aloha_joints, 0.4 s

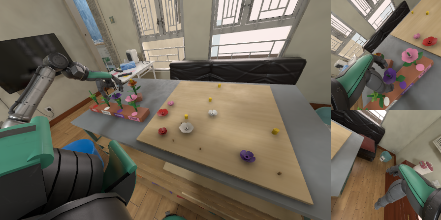R joints 123 73 -67 108 88 -98 34, 482 -323 1134, 0 0 -100, 100 0 0, 96, tips 15 -12 123, 21 106 124, 4 106 125, -13 107 122, -28 104 102. L joints 128 130 -83 110 94 -79 -16, 300 602 983, 9 4 -100, -99 -9 -9, 58, tips 15 -10 125, 24 -83 125, 6 -84 126, -10 -40 65, -22 -39 59. Torso joints 164. Base. Head 45 30. Camera 165 64 1216, 49 61 -62, 69 -71 -16
[2.231, 2.268, -1.445, 1.925, 1.636, -1.372, -0.278, 0.60, 0.015, -0.010, 0.125, 0.024, -0.083, 0.125, 0.006, -0.084, 0.126, -0.010, -0.040, 0.065, -0.022, -0.039, 0.059, 2.152, 1.280, -1.169, 1.887, 1.528, -1.709, 0.587, 1.00, 0.015, -0.012, 0.123, 0.021, 0.106, 0.124, 0.004, 0.106, 0.125, -0.013, 0.107, 0.122, -0.028, 0.104, 0.102, 0.164, 0.000, 0.000, 0.000, 0.784, 0.518]

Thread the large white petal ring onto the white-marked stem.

[2.263, 2.208, -1.431, 1.973, 1.749, -1.459, -0.356, 0.61, 0.015, -0.010, 0.125, 0.024, -0.083, 0.125, 0.006, -0.084, 0.126, -0.010, -0.040, 0.065, -0.022, -0.039, 0.059, 2.150, 1.281, -1.170, 1.887, 1.527, -1.707, 0.587, 1.00, 0.015, -0.012, 0.123, 0.021, 0.106, 0.124, 0.004, 0.106, 0.125, -0.013, 0.107, 0.122, -0.028, 0.104, 0.102, 0.165, 0.000, 0.000, 0.000, 0.783, 0.518]
